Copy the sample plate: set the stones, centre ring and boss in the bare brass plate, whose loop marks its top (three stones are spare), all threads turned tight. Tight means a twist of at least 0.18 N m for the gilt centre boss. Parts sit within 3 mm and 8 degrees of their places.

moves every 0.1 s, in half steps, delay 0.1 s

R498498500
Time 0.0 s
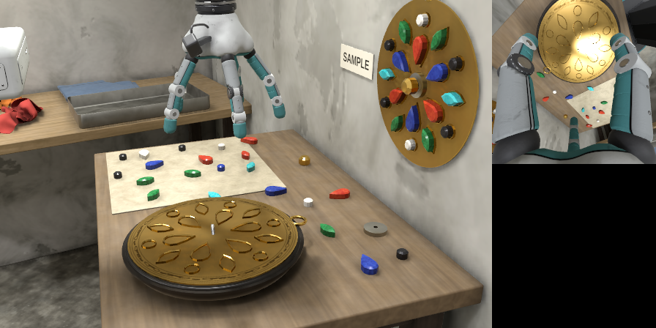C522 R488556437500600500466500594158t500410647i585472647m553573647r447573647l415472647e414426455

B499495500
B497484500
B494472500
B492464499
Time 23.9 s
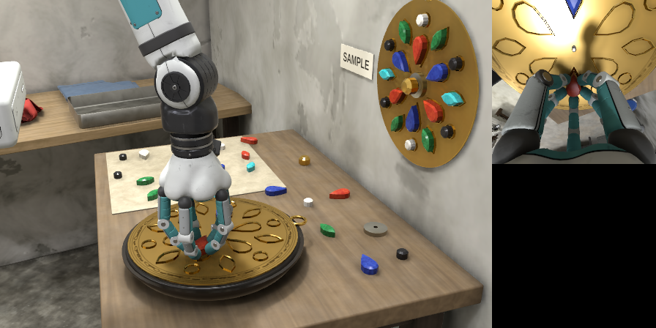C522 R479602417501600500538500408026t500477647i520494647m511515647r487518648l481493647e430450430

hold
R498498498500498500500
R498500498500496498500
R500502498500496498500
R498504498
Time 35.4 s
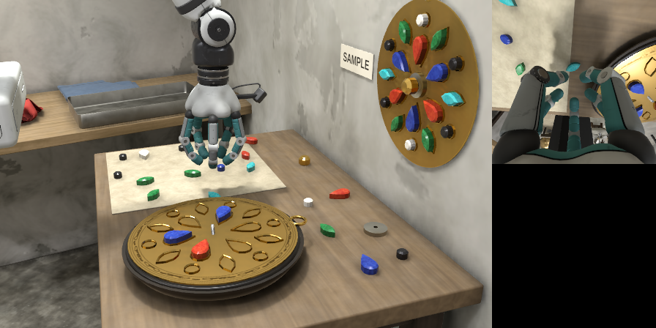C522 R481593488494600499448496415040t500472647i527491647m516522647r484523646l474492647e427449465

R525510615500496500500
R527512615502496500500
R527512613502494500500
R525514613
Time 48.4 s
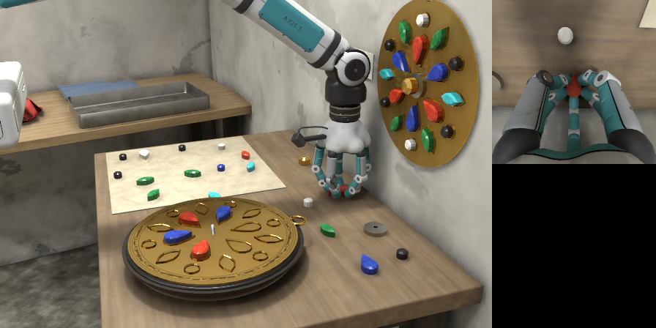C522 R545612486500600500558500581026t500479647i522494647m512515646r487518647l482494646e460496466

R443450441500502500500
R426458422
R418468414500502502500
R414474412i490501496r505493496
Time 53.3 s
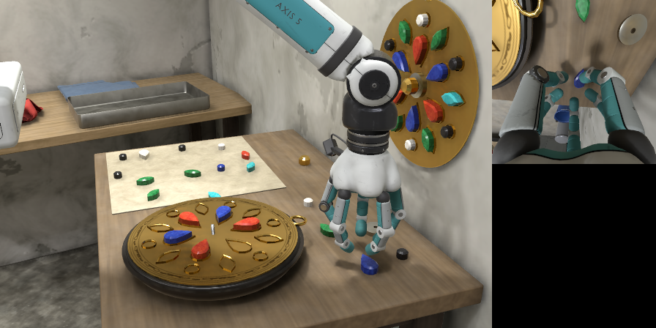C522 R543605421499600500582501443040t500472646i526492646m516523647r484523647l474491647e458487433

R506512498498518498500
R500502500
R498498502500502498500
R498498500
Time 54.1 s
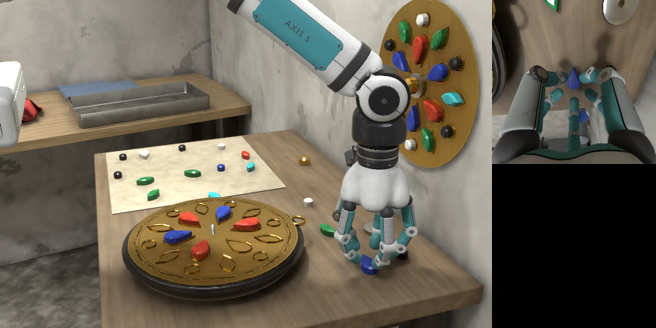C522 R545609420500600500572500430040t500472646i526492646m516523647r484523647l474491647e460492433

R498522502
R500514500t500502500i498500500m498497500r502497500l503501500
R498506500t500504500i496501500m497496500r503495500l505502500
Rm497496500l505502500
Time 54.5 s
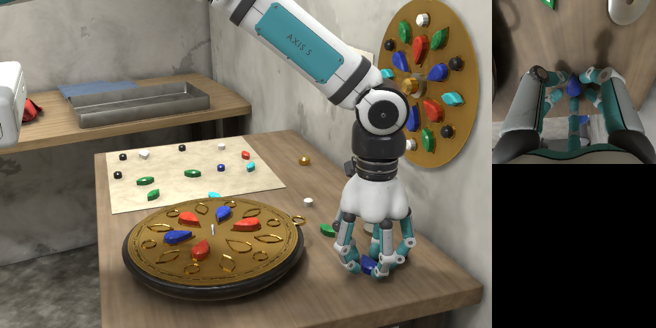C522 R545614420500600500572500430039t500472646i526492646m516522647r484522647l474491647e461495433

Rt500504501i496501501m497496500r503495500l505502500
Rt500504501i496501501m497496500r503495500l505502500
R498500500t500499500i495501500m497496500r500499500l505502500
Rt500499499i499500499m497495500r500500499l506502500
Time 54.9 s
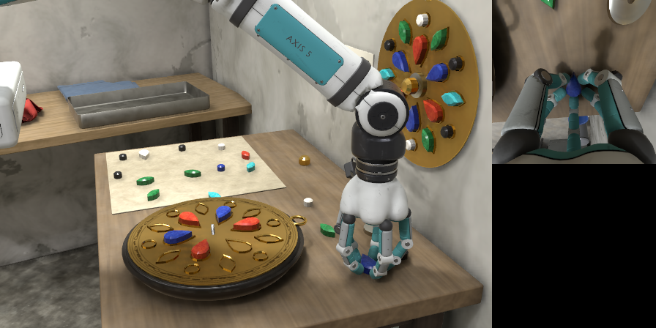C522 R545614420500600500572500430029t500476647i522493647m513517647r487518648l480494647e461495433

R498496500m497495500l501500499
R498484500t500506498i493502497m497496497r505494497l506502497
R488468502500496500500t500509497i489504495m495494494r507491495l510503494
R468454501500488500500i490503496m495494495r506491496l510504495
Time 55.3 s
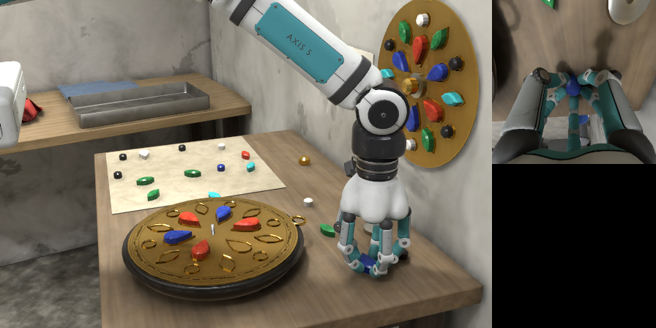C522 R545614420500600500572500430029t500475647i522493647m512515648r486518647l481493648e461494433

R444446501500480500500
R414446502500470500500i490499496m494494496
R392452504500464500500l508505496
R382460505502464502500
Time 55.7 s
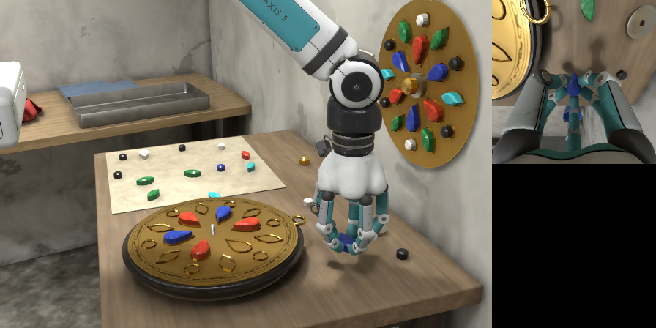C522 R533603420500600500582500442025t500477646i521495647m512515646r488517646l482493647e454477433

R382472505502462502500
R382484503500462502500
R394498502500466502500i489499496l507506496
R418514502500470502500
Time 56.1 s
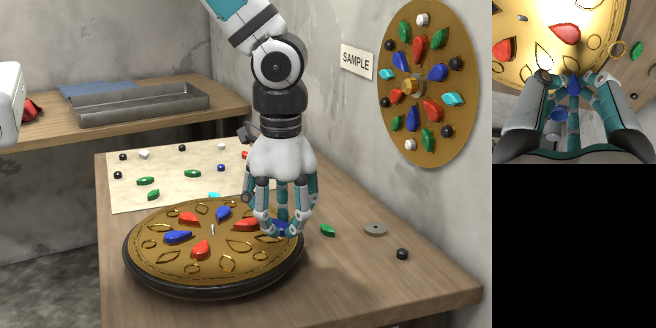C522 R507597421500600500595500468025t500477647i521495647m512515646r488517647l482493647e440458434

R446524503500476502500
R474522501500484502500
R490516500500492502500i489498496m494495496r506493496
hold
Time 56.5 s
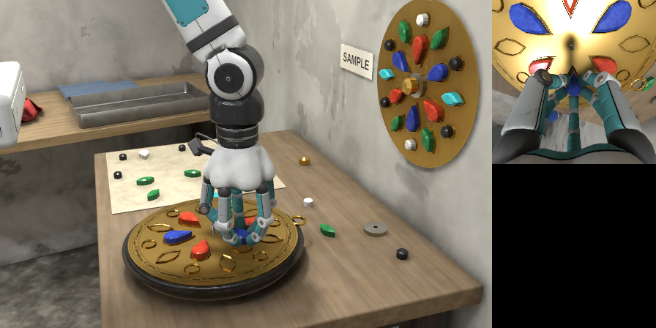C522 R495601421500600500599500486025t500477647i521495647m512515646r488517647l482494647e437455433

hold
hold
hold
R500500498
R500502496
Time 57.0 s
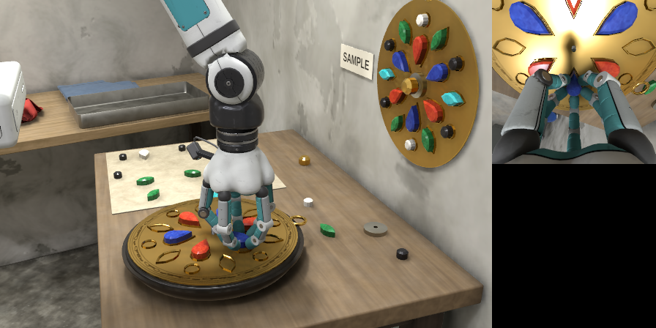C522 R494602421499600500599501487025t500477647i521495647m512515646r488517647l482494647e437456433

R500504498
R500504500t500505498i492499497m495497498r504494497l505505497
R498504500t500502499i497499499m498499499r501498499l502502499
Rt500499500i501500500m500501500r500501500l499500500
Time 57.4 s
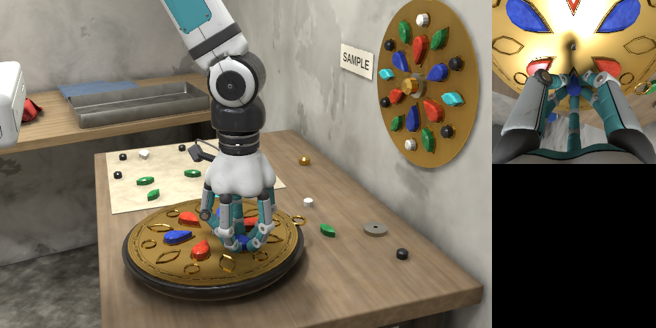C522 R495603421499600500599501487025t500477647i521495647m512515646r488517647l482494647e438457433

hold
Rt500499500m501501500r500501500l499500500
Rt500499500i502499501r500501500
Rt500497500i504498501m502502500r498502500l497499500
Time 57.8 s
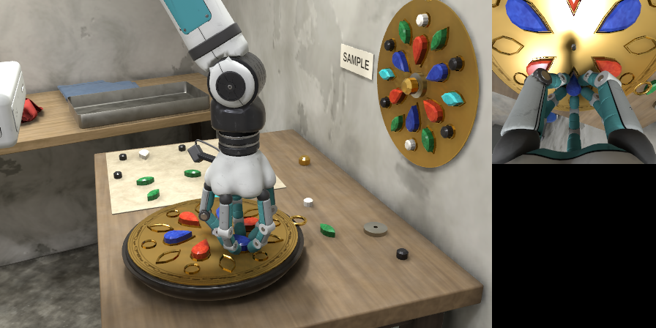C522 R495603421499600500599501487029t500475647i521495646m512516647r488519647l480493648e438457433

Rt500495500i508497501m504506500r496504500l493498499
Rt500495499i508496501l493498499
Rt500498499l495499499
R498494500t500503500i499500500m500501500r499501500l499500500
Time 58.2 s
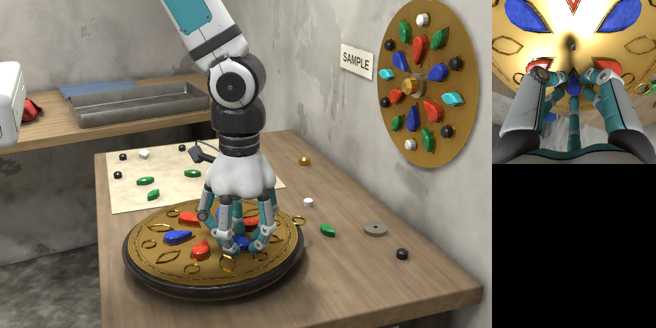C522 R495603421499600500599501487037t500470647i527492647m516520647r486521646l475492647e438457433

R498482500t500504500i497501499l501500500
R496470510
R489460532502504500500i498500500
R485462562502508500500
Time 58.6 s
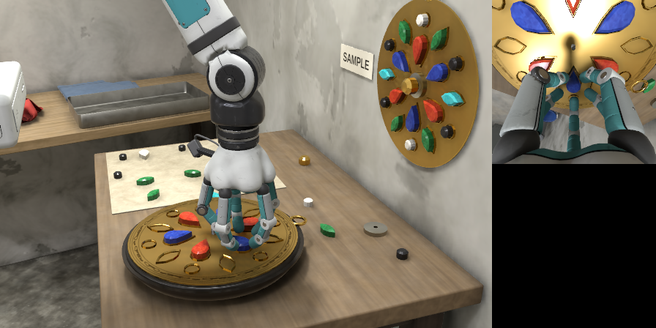C522 R495600422499600500599501487037t500473646i526492647m516521647r485522646l474491647e436455434

R478472594502512500500i499500500
R471486613502514500500
R469496619504516500500
R471506619504516502500
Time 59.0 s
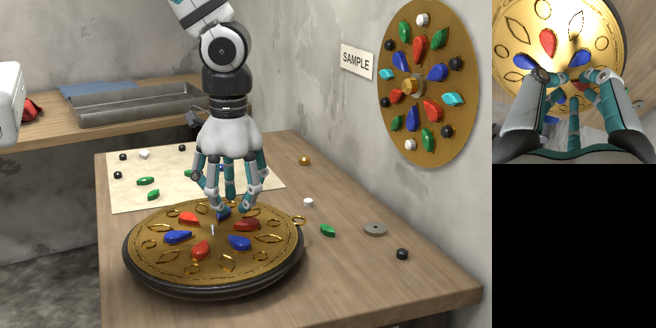C522 R490594441499600501598501479037t500474646i525492647m516521647r485522646l475491647e430449443

R471514617504514502500
R471522615504514502500
R472530609504516500500
R476538595504516500500
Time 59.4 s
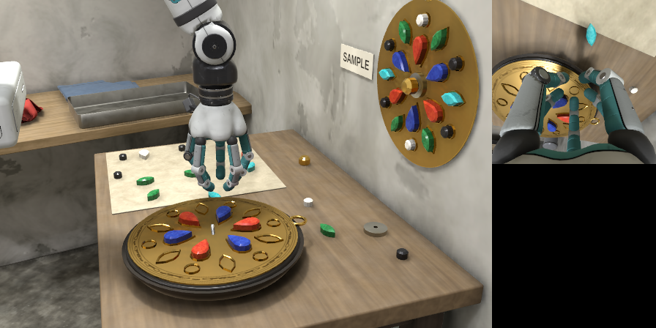C522 R483597467498600503594503467037t500474646i525492647m516521647r485522646l475491646e430449455

R482542570504512500500
R491538544504510500500
R494530520
R498518504502504500500
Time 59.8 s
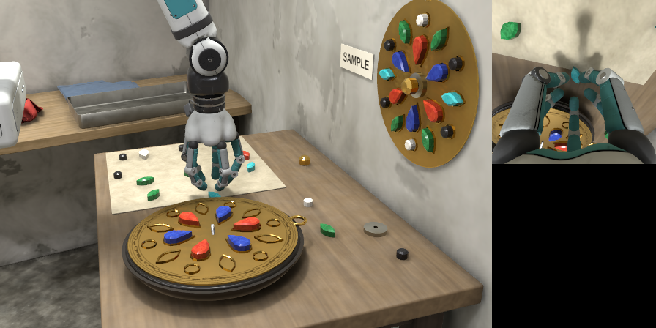C522 R479605483499600505591503459037t500474646i525492647m516521647r485522646l475491646e433454465

R498506498502502500500
R500500498
hold
hold
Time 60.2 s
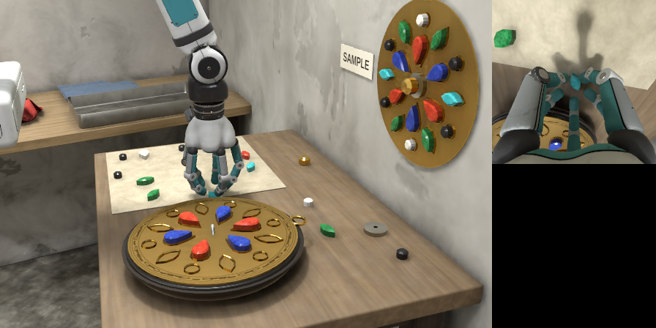C522 R479608485498600506590504456037t500474646i525492647m516521647r485522646l475491646e435456466

hold
hold
R498498496
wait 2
R500498498
hold
R500500498
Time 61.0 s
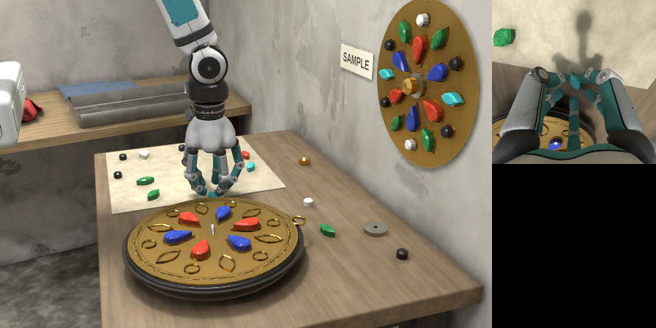C522 R479608485498600506590504457037t500474646i525492647m516521647r485522646l475491646e435456465

R498510498502500500500
R498522498504500500500
R500524498
R500518498t500501500i498500500m499499500r500499500l501501500
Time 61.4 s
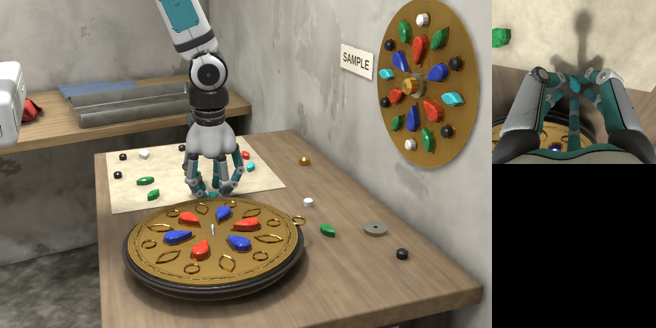C522 R479612485498600507590505457037t500474646i525492647m516521647r485522646l475491646e437457466

R498510500502500500500t500504500i495502500m497496500r502496500l504502500
Rt500504500
R498500498t500504500i495502500m497496500r503496500l505501500
Rt500504500i495502500m497496500r503496500l505501500
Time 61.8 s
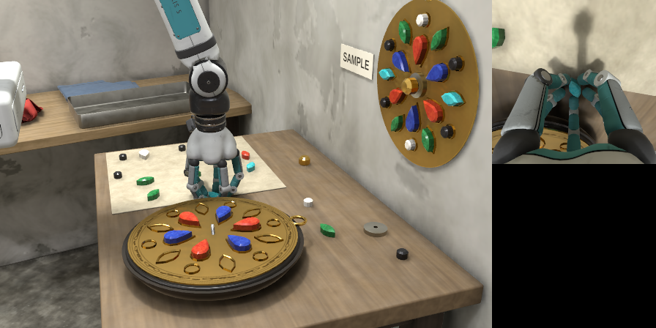C522 R479614485498600508590505457030t500477646i521493647m513518647r486519647l478493647e439459466

Rt500504500i495501500m497496500r503496500l505501500
Rt500501500i494502500m496496500r501500500l505502500
Rt500499500i499500499m499500499l505502500
R498490498m500500499l505502500
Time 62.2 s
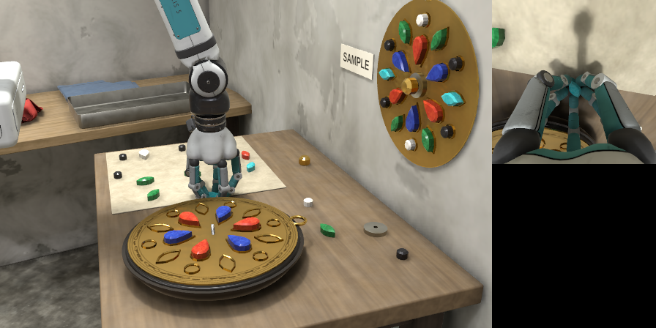C522 R479614485498600508590505457025t500479647i518494648m511516648r487517647l483494647e439459466

R498478496l505502500
R498460488498508500500
R497446476494516502500t500504498i493502497m496495497r504495497l505502497
R491440450492526502500t500506497i490503496m494493496r505493496l507502495
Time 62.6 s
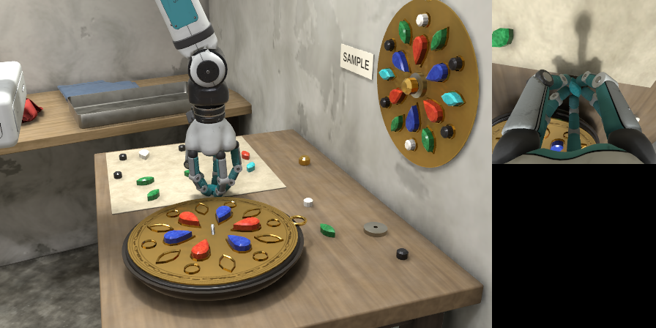C522 R479609484498600508589505454027t500478647i519494647m512516647r487518647l486496648e436456465

R488444422492536500500i491503496
R488460406492538500500
R486478402490538500500i492502496
R488502418492534500500
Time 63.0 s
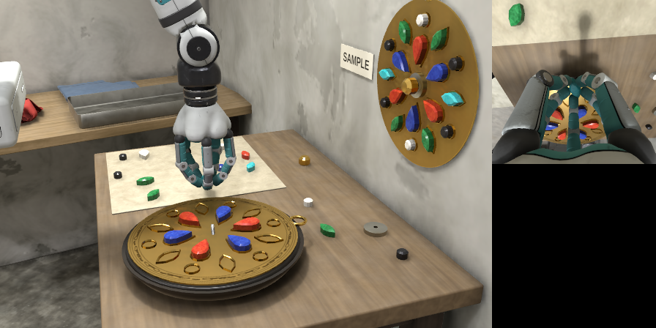C522 R477597466499600502573502431023t500480646i518495647m512515647r488516646l487496646e427447456

R491518442494528500500
R495524466494520500500
R496518486496512500500
R496510496498506500500
